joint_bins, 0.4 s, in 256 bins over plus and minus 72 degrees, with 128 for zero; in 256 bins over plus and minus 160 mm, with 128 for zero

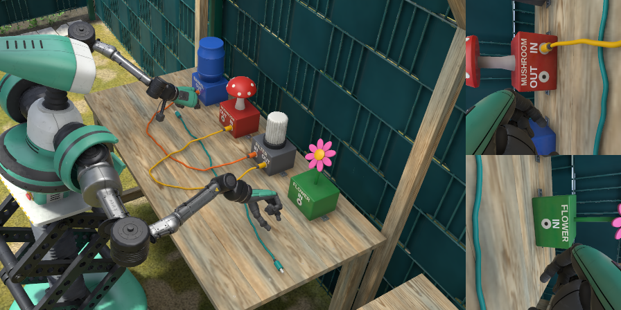R joints 109 109 -102 120 41 -52 3, 452 -571 81, 11 -67 -73, 98 18 -2, 22, tips 15 21 124, 15 73 126, 7 43 74, -10 40 66, -21 39 60. L joints 117 28 -113 106 43 -65 38, 606 64 79, 44 50 -75, -74 67 2, 22, tips 16 -21 124, 15 -73 125, 6 -43 74, -9 -40 66, -21 -39 60. Torso joints 182. Base. Camera -359 -1239 1235, 52 55 -65, 76 -65 5

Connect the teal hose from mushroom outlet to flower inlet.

131 129 122 120 115 117 147 59 128 128 128 128 128 128 128 128 128 128 128 128 128 128 128 124 125 126 126 124 108 145 59 128 128 128 128 128 128 128 128 128 128 128 128 128 128 128 128 128 128 128
